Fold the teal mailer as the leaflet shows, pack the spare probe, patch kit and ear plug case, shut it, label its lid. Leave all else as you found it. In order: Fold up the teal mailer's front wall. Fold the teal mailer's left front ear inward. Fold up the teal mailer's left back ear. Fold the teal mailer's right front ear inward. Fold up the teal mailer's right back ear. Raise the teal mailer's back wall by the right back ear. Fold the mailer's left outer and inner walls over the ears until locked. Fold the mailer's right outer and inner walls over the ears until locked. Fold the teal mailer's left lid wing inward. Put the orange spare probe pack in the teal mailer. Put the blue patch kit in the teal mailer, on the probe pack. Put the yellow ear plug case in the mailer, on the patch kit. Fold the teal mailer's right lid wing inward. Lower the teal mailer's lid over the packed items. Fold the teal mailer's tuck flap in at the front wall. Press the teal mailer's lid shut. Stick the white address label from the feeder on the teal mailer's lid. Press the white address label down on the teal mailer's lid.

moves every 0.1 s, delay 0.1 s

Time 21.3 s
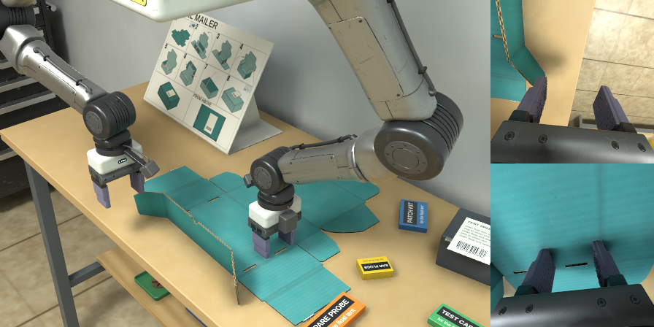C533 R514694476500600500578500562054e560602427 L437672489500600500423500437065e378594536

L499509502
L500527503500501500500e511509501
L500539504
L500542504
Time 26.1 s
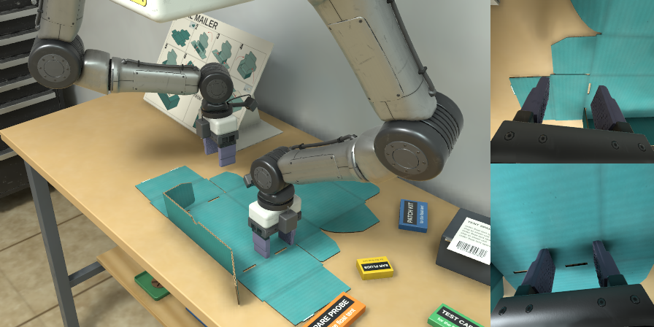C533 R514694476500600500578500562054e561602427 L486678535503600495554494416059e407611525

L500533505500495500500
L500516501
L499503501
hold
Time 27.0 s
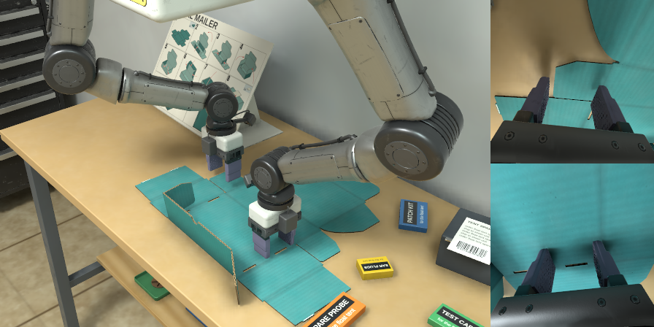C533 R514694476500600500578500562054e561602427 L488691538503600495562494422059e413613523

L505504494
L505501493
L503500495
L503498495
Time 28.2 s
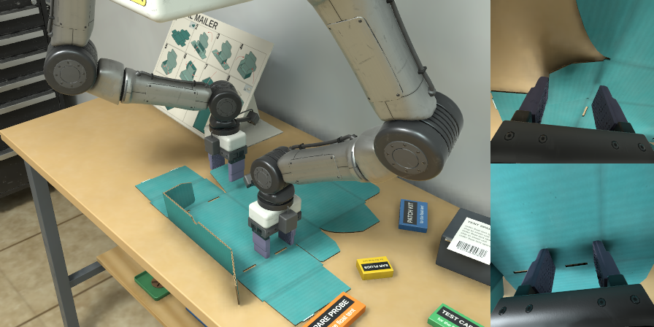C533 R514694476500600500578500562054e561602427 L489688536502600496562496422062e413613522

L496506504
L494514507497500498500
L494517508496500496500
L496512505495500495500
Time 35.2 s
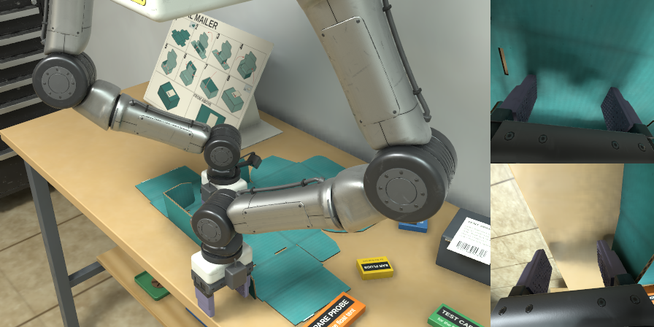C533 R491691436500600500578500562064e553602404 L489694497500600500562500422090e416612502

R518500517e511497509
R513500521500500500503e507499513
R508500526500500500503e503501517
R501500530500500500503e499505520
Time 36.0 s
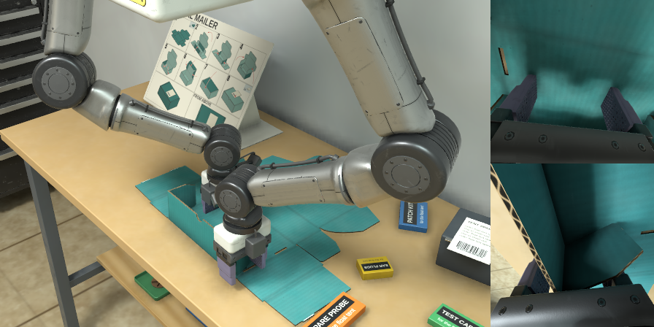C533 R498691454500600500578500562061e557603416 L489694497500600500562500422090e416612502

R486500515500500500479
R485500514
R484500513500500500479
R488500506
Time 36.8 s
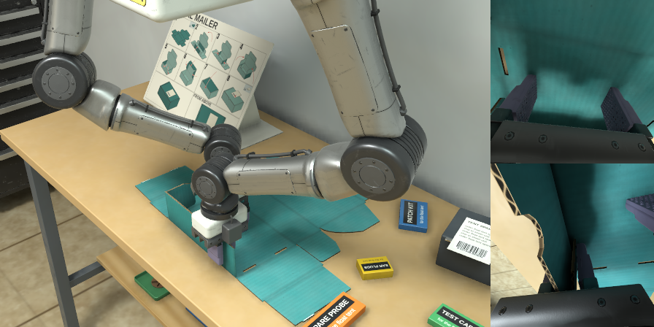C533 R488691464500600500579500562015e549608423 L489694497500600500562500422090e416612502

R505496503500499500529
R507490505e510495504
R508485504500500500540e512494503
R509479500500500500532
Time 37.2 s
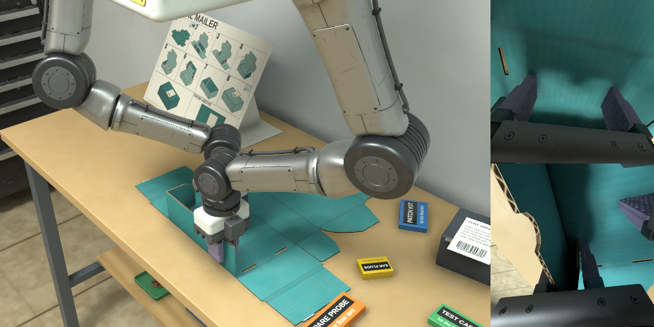C533 R489689466500600500578500562028e551607424 L489694497500600500562500422090e416612502

R512473494
R515469491
R518470491500502500500
R523482497500513501500
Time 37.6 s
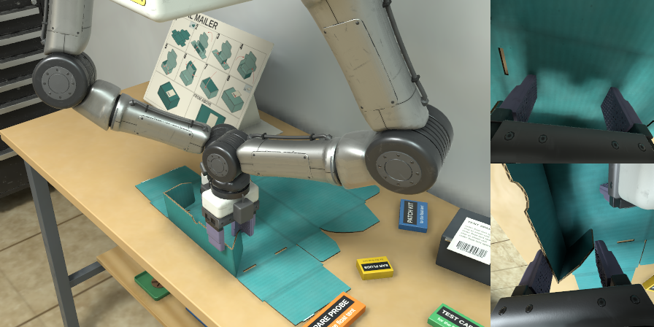C533 R493679464500600500578500562059e558603420 L489694497500600500562500422090e416612502

R527496503499524501500e510491483
R528503507499529501500e506493484
R528503508500530501500e504494484
R528503507500530501500e504495484
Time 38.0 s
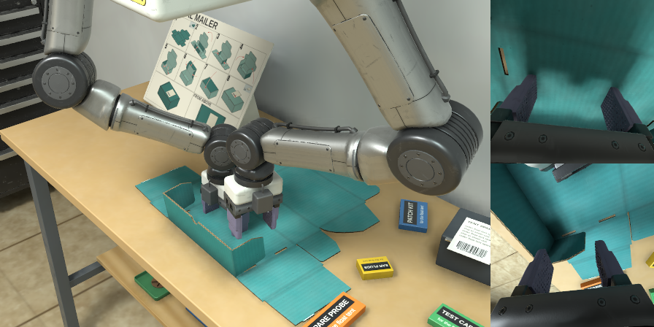C533 R505673465498600500593501536060e563599413 L489694497500600500562500422090e416612502

R528502507500530501500e503495485
R528502507501530501500e502495486
R528502507501530501500
R529503507500530501500
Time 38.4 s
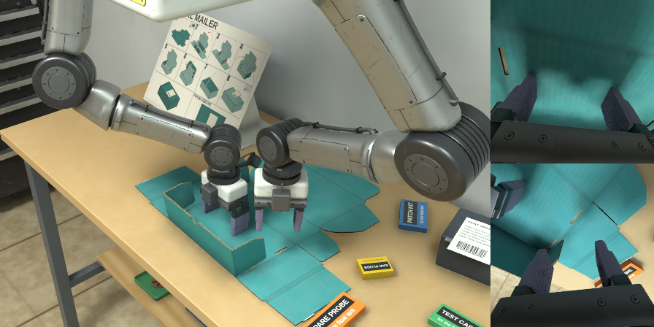C533 R517674468497600502600503491060e564597406 L489694497500600500562500422090e416612502

R528503508500530501500
R527503507500529501500
R527504507500528501500
R525509507500526501500
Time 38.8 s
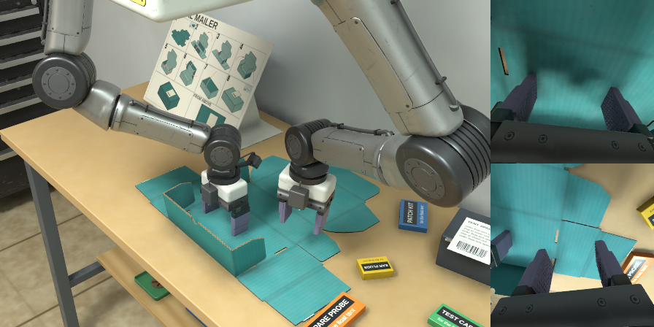C533 R529675471496600503585505448060e563596402 L489694497500600500562500422090e416612502

R522516506500523501500
R514529504501515500500e493507507
R507537501500507500500
R503525500500502500500
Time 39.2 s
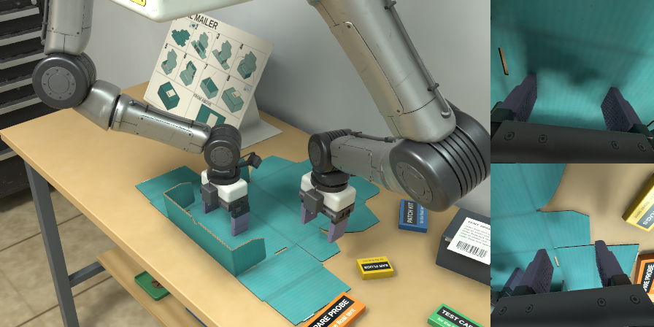C533 R538683473496600505563506423060e561598402 L489694497500600500562500422090e416612502

R501508500
hold
R501500500
R501502499
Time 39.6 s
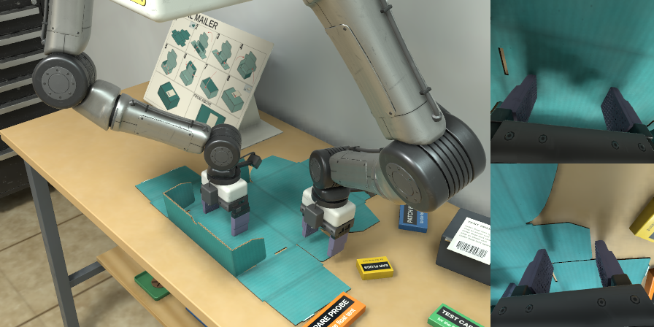C533 R538690474496600505562506422060e559600405 L489694497500600500562500422090e416612502

R502509499
R502516500500500499500
R499512504
R495504506
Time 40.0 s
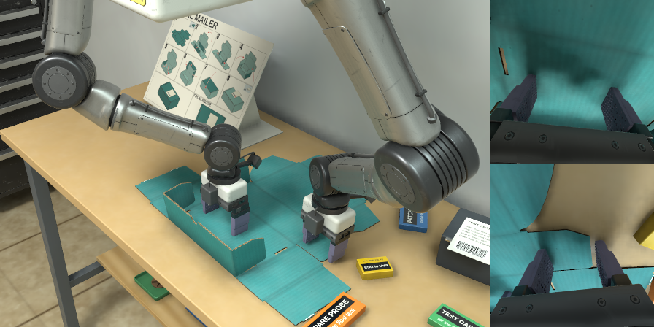C533 R539694474497600505562506422060e557601406 L489694497500600500562500422090e416612502

R495501507
R496500505
R497498504
R497495504
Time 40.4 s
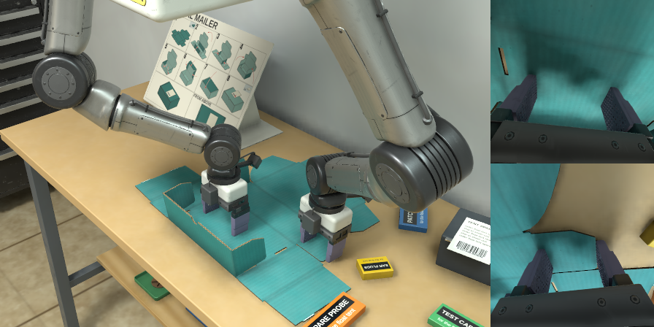C533 R538694475497600503562504422062e556602408 L489694497500600500562500422090e416612502

R496491504
R496489505
R495488505
R495488506
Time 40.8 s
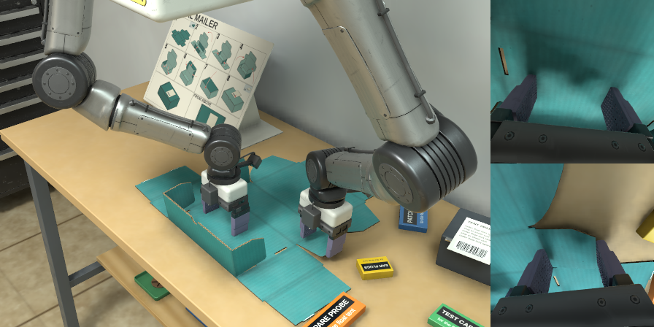C533 R538691475497600503562504422062e557601407 L489694497500600500562500422090e416612502

R494489507
R495491506
R499498501
R503506496
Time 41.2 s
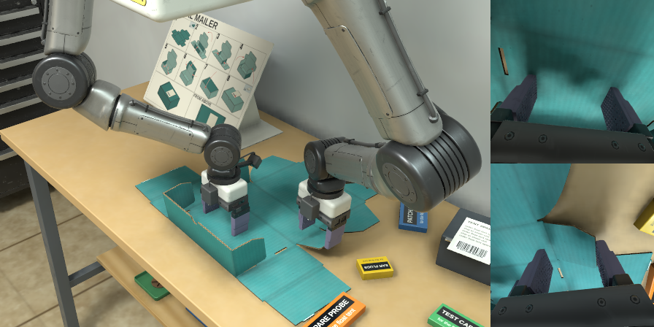C533 R537687476497600504562504422062e558601406 L489694497500600500562500422090e416612502

R506513493503500502500
R507517492505500504500
R504513495505500504500
R499505501505500504500
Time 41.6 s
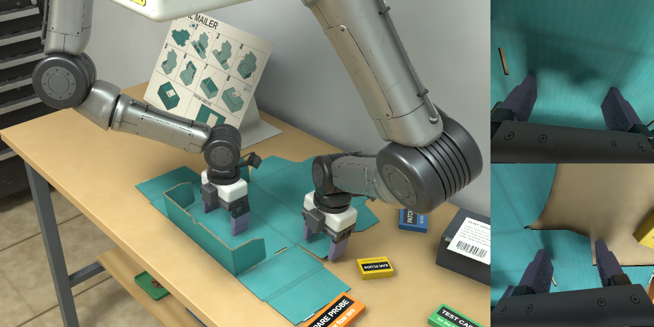C533 R539693473494599509562511422060e558600404 L489694497500600500562500422090e416612502

R496500505506500504500e504497499
R497497505506500505500e505496498
R496491506509500507500
R495484505511500509500
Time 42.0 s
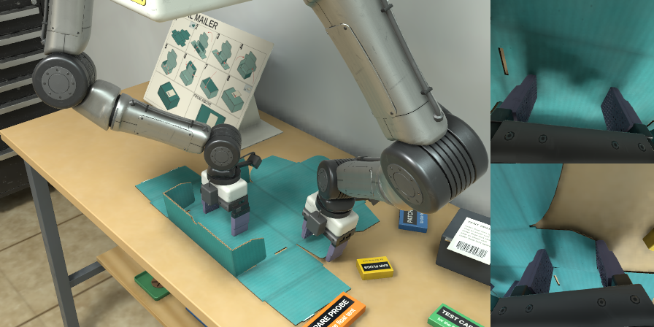C533 R538693475488598516561520423061e559599403 L489694497500600500562500422090e416612502

R493478508513500511500
R491477511513500511500
R487478515511499509500
R486481517509499507500
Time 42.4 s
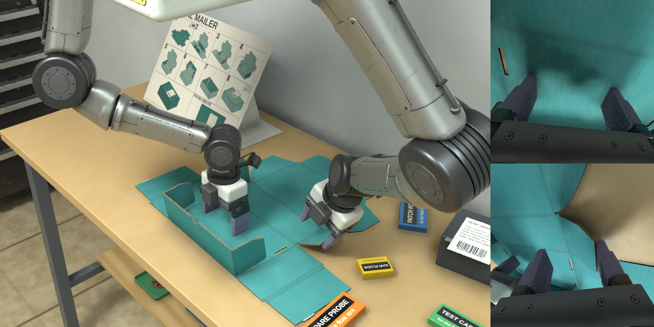C533 R536683478474590534556543429060e562594397 L489694497500600500562500422090e416612502

R487485516505500504500
R487490515502500501489
R486496516
R486502517500500501475
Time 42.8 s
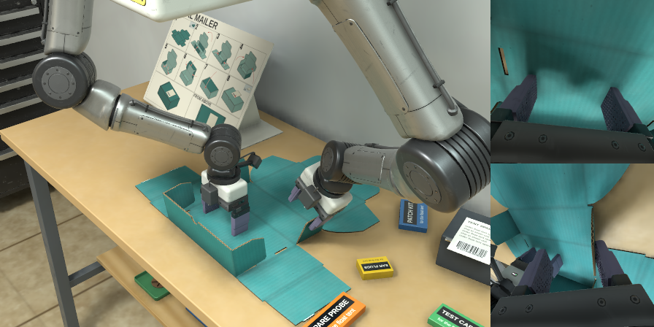C533 R530678485470587539554550432060e562595398 L489694497500600500562500422090e416612502

R488508516
R489512514500500500480
R490516512
R491520511e491510517
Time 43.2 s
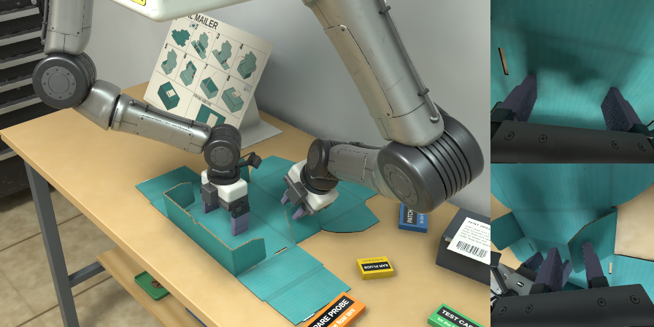C533 R525682492469587539554550432028e558600404 L489694497500600500562500422090e416612502

R493522508e493509517
R496519505
R499511502
R500503500499500499504
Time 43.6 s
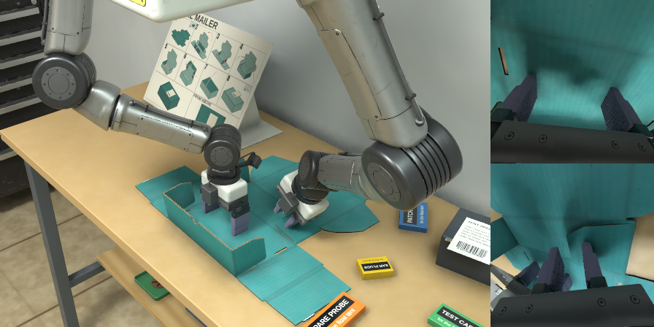C533 R522689495469587539554550432028e555604411 L489694497500600500562500422090e416613502

R501494499495500496500
R502485497490500492513
R505479494487500489500
R508478491486500488515
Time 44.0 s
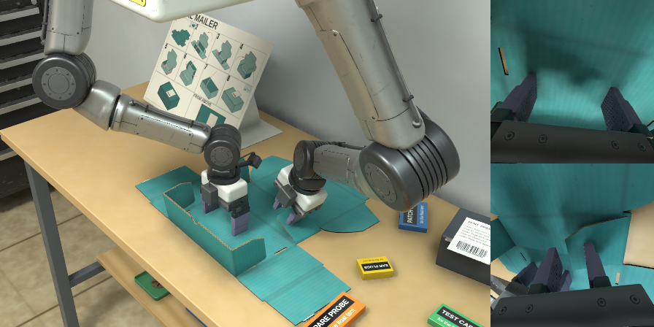C533 R522686494476593530558538428037e554604411 L489694497500600500562500422090e416613502

R511481488486500488500
R512486487486500490496
R512498489486500498500
R511508493486499506492
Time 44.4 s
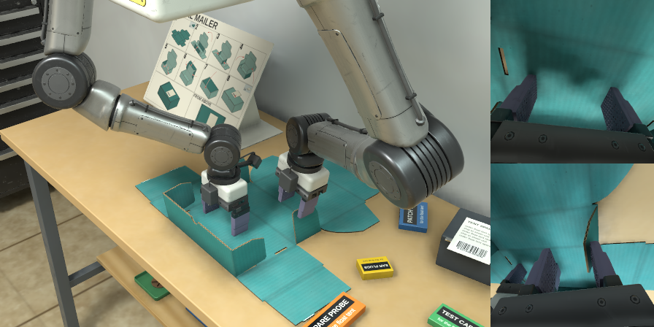C533 R526679489490599509562513423048e555604412 L489694497500600500562500422090e416613502

R511512495485499510500
R511513496486499511488
R510513496486499511500
R510512495486499511496
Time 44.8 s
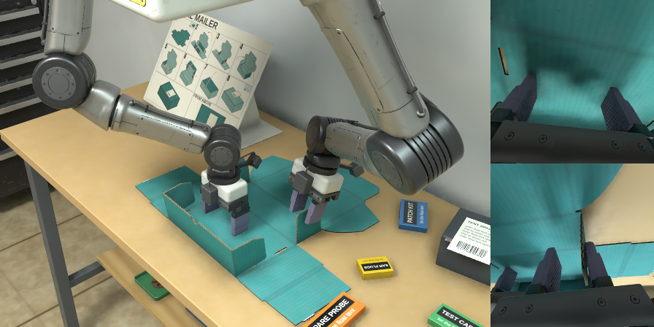C533 R531684487476596488562506421036e558603420 L489694497500600500562500422090e416613502

R510511496486499511500
R510510495487499510500
R506506497492499506500
R503502499
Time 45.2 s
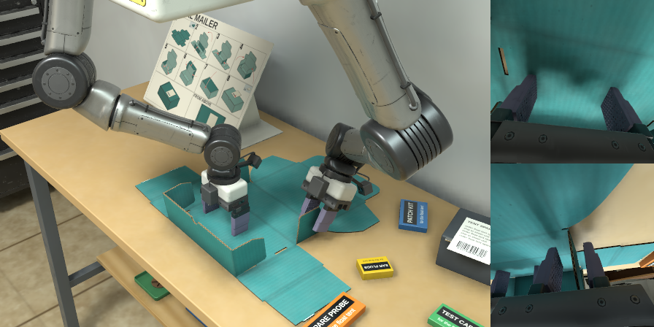C533 R535689485461587470562501422032e557604430 L489694497500600500562500422090e416613502

hold
hold
R500500499500500499493
hold
hold
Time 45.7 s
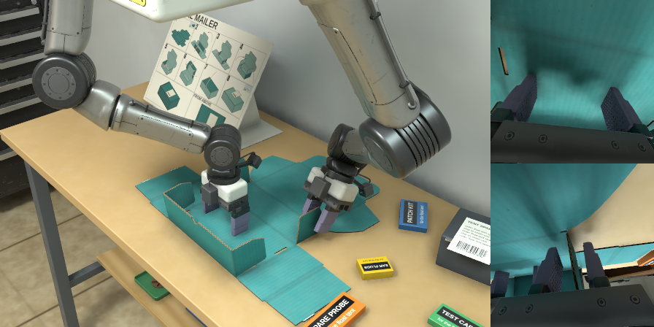C533 R535689485461587469562500422032e557604431 L489694497500600500562500422090e416613502

hold
R501500500500500500493
R501500500500500500493
R500500500500500500493
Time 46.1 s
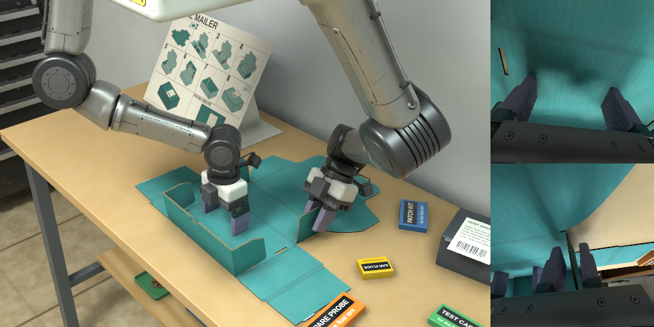C533 R535689485462587469562500422022e557604431 L489694497500600500562500422090e416613502

R500500500500500500493
R500500500500500500494
R501500500500500500496
R501500500500500500497
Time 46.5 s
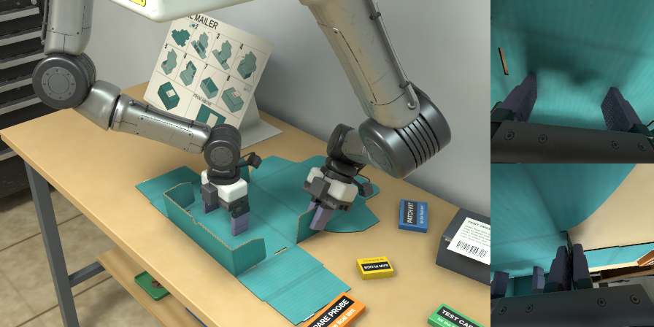C533 R535689485461587469562500422008e557604431 L489694497500600500562500422090e416613502

hold
R501500499500500500497
hold
R501500499500500499500e503498500
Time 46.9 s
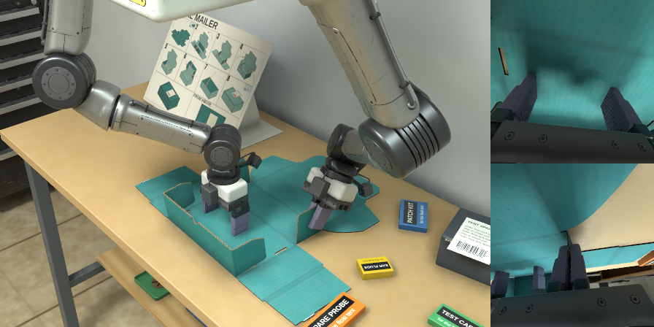C533 R535689485461587469562500422003e557604431 L489694497500600500562500422090e416613502

R500498498503500495504e505497493
R499495497507500491500
R498494496510500487500
R497493495512500486500
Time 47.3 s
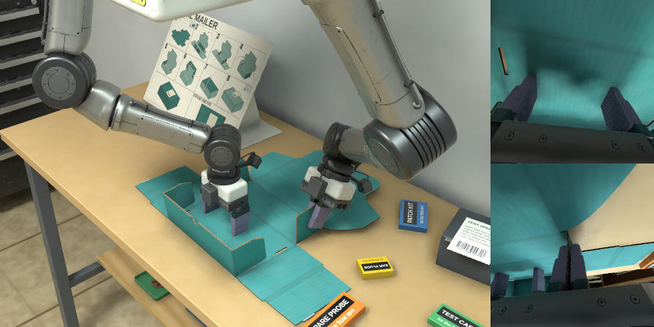C533 R534688485468591474562500422002e559603428 L489694497500600500562500422090e416612502

R494492493511500487500
R492491491508500489500
R488491489504500495500
R485491488
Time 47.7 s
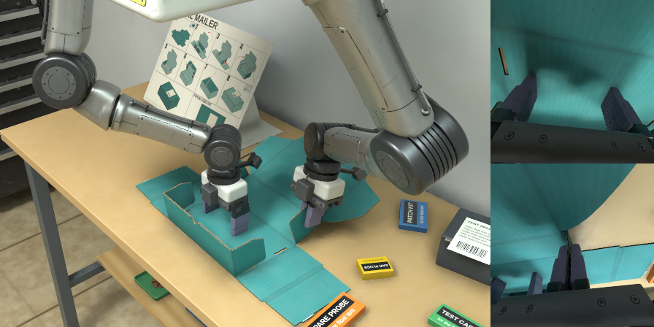C533 R533685483486598488562500421003e558603417 L489694497500600500562500422090e416613502

R482493487
R480495486
R479498485
R480501486
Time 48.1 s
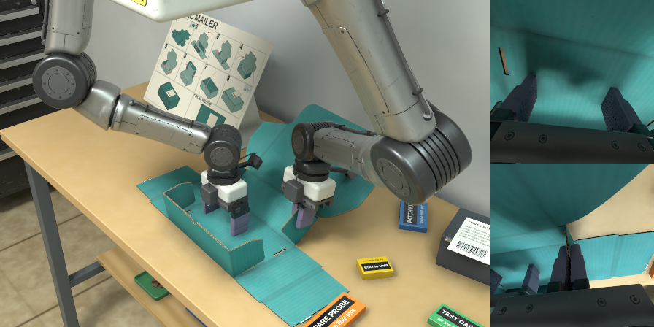C533 R527682479489599492561500421003e557602412 L489694497500600500561500421090e416612502

R480504486498498502500
R480507486499498501500e495502496
R483508488503498497500
R487509490507498491500
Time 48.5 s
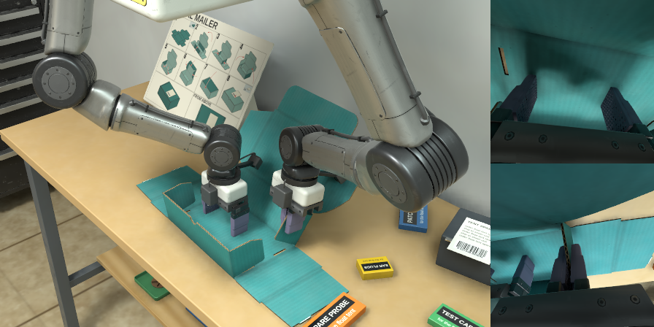C533 R522682475490599492561500421003e555603409 L489694497500600500561500421090e416612502

R488510492509499488500
R490511493510499487500
R492510495509499487500
R493510496508499489500 L498507503500499500493
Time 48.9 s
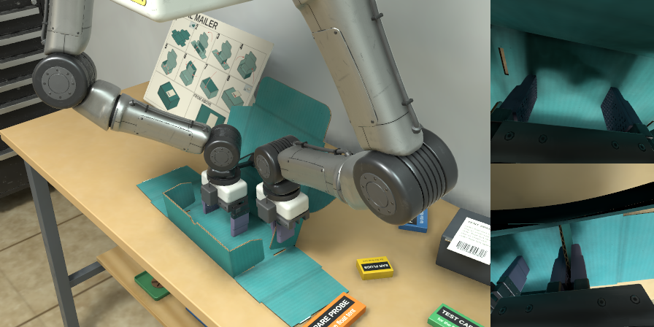C533 R518685471509599507561500421002e549604403 L489694497500600500561500421090e416612503

R495507498504499494500 L496487503
R497505499 L494465504
L494449503500499500493e478493499
L492448505
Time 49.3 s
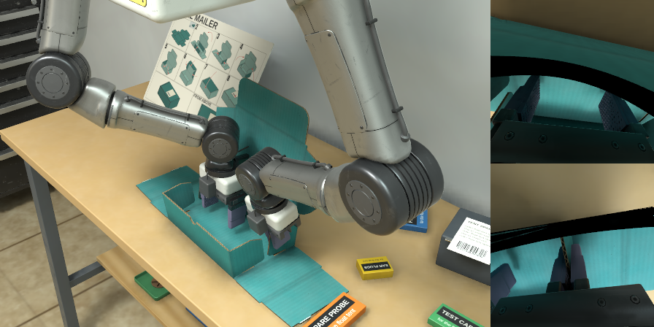C533 R517686470520597516562500421003e545605400 L488687498500600500562500421083e412611502

L481460518500500500493
L469475532
L461488544500500500493
L458497548
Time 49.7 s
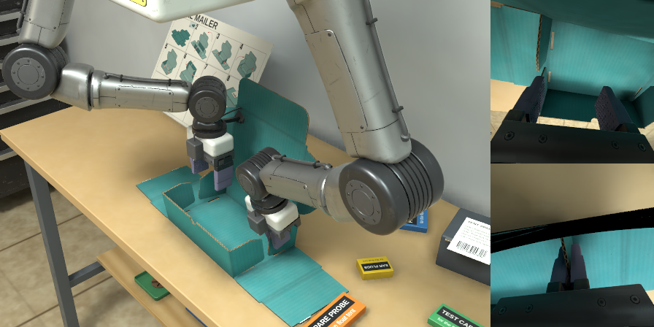C533 R517686470520597515562500421003e545605400 L480670506500600500562500421071e400608506

L457500550500500501493
L457500550
L457500549500500500493e466476537
L458504547e470475536
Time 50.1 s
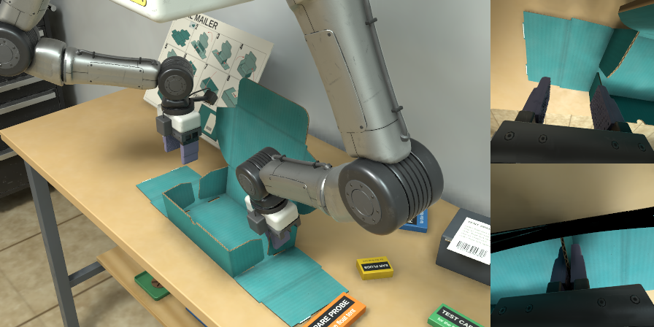C533 R517686470520597515562500421003e545605400 L465669524500600500562500422057e384600521

L466516540501500500493
L476530529
L487540515500500500493
L496542504
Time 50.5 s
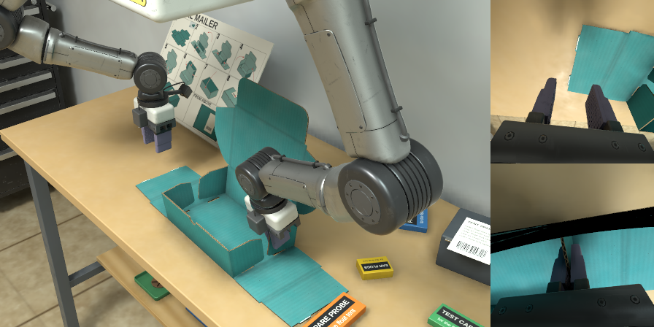C533 R517686470520597515562500421003e545605400 L448676544500600500562500422043e376593532

L500527499500500500493
hold
L498500500500500500493
hold
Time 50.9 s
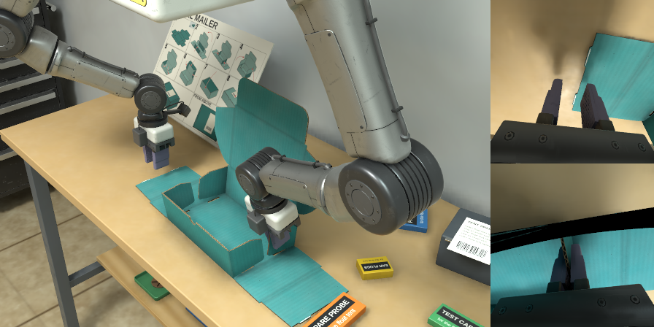C533 R517686470520597515562500421003e545605400 L447687546500600500562500422029e380596532

L500500500500500500493
L500500500
L500500500500500500494
hold
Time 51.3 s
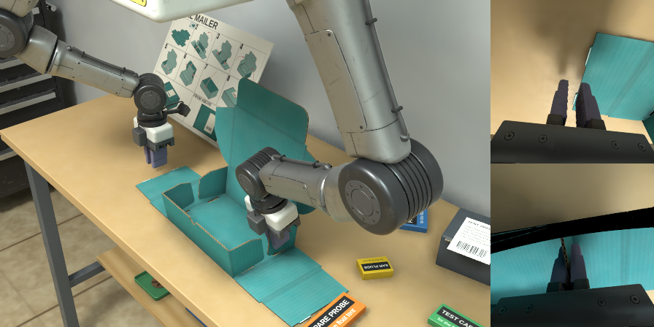C533 R517686470520597515562500421003e545605400 L447687546500600500562500422015e380596532

L499500500500500500497
hold
R499503500499499500490 L499503500
L500510500
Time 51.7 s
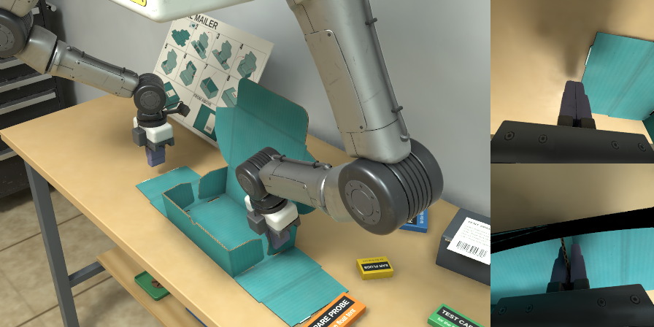C533 R517686470520597515562500421003e545605400 L447687546500600500562500422000e380596532

R499504500 L501515500500501500500
R500506500 L501517501
R500508500499500501500 L501514500500501500500
R500508500499500501500 L503507496
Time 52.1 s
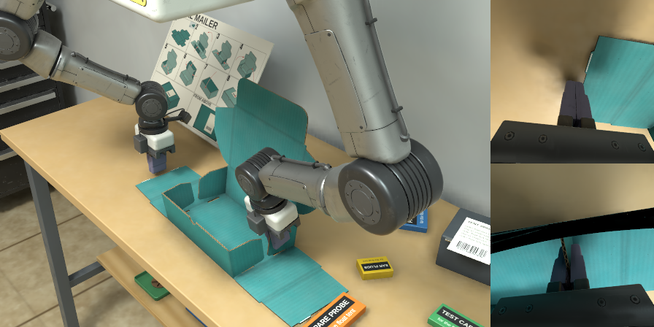C533 R517686470520597516562500422002e545605400 L447693546500600500561500421000e383598531

L505502494
L505500494
L505499495500500500500
L505496495
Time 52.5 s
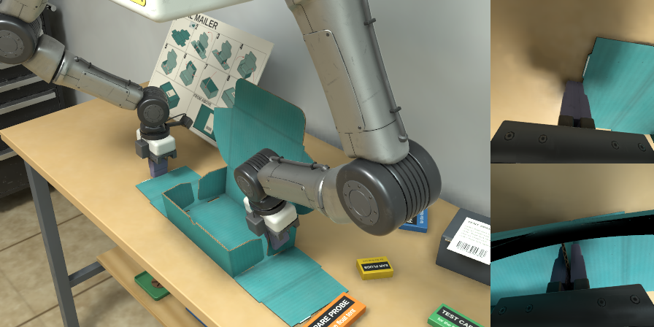C533 R516687470521596516562500421003e545605400 L448695545500600500561501421000e384600530

L505491495
L505486495
L506483494
L507482492
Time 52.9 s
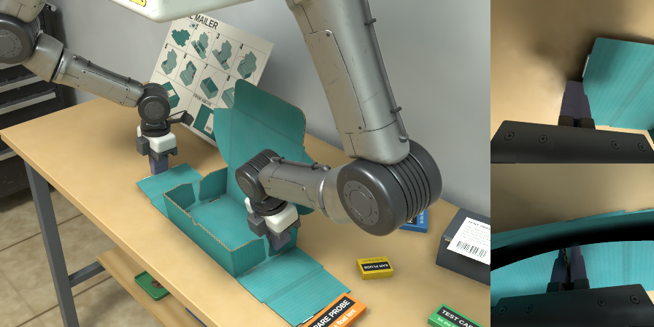C533 R517687470521596516561500421003e545605400 L449691544499600501561501421000e383599530

L508481490
L510482488
L507488492498501498500
L498502503496501497500
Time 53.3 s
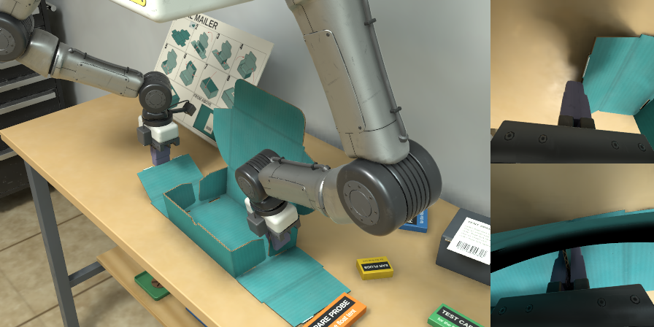C533 R517687470521596516561500421002e545605400 L450684541499600501561501421000e381598528

L491517513494500495500
L489527515492500493500
L492527510491500493500
L499517501491500493500
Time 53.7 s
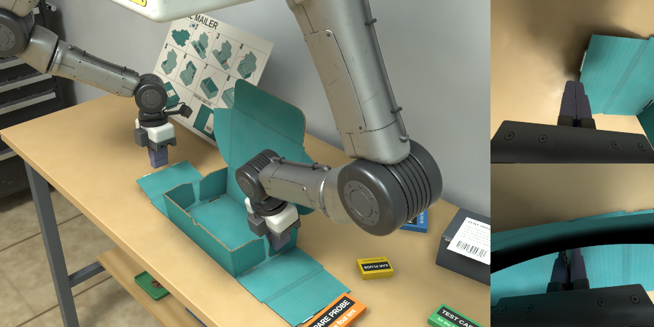C533 R517687470521596516562500421002e545606400 L449687544504600494561493421000e380596533

L504503494492500493500
L506487492492500493500
L506475491492500494507
L509467488493500495500
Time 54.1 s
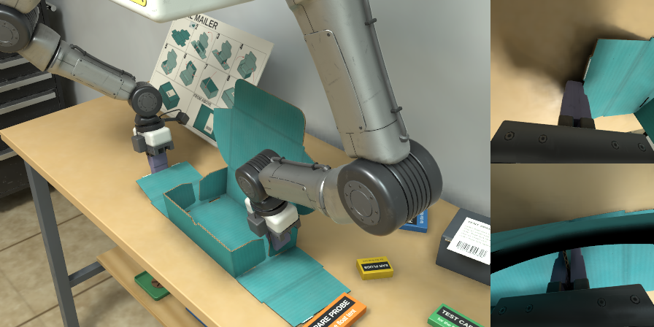C533 R517687470521596516561500421002e545605400 L449691543515597480559475423000e380595538

L511465486495500496517
L512466485
R498505501 L514468483499500499531
R498502501 L516471479
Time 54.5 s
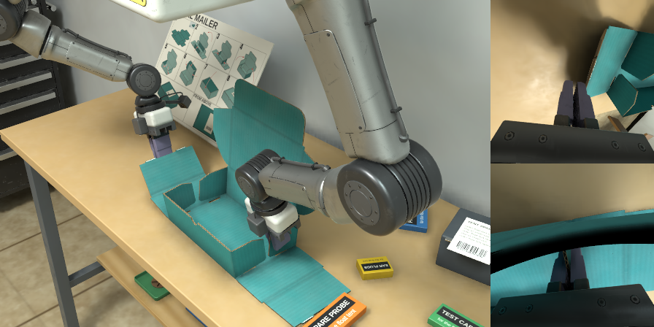C533 R517687470521596516561500421002e545605400 L453677538521594473557466426008e375590539

R498501501499499500500 L518475477500500500527
R497503500502499497500 L519481476
R497504499503499495500e496501500 L519487476500500500523
R498503499502499497500 L519493475
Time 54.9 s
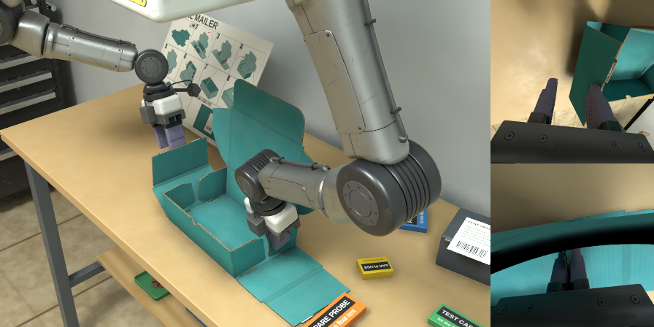C533 R517687470522596517562500421002e544606400 L461666528521594473557466426044e375592534

L519497476500500500519
L518503478
L516508480500500500518
L513515482
